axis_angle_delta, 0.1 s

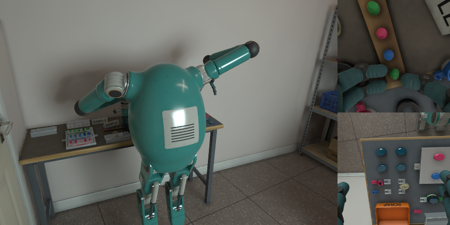R 251 -422 221, 0 -1 -100, 0 100 -1, 126, tips 0 -75 146, 12 74 147, -12 74 147. L 385 122 9, 1 0 -100, 94 -35 1, 17, tips 0 18 129, 12 -16 131, -12 -17 131. Base. Camera -1089 453 722, 85 -37 -38, -40 -92 1

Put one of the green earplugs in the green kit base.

right position: 0.0 0.0 0.0; index: 0.0 0.0 0.0; middle: 0.0 0.0 0.0
left position: 0.0 0.0 0.0; gripper: 0.7; thumb: 0.0 -0.5 0.0; index: 0.0 0.5 0.0; middle: 0.0 0.5 0.0
base: 0.0 0.0 0.0
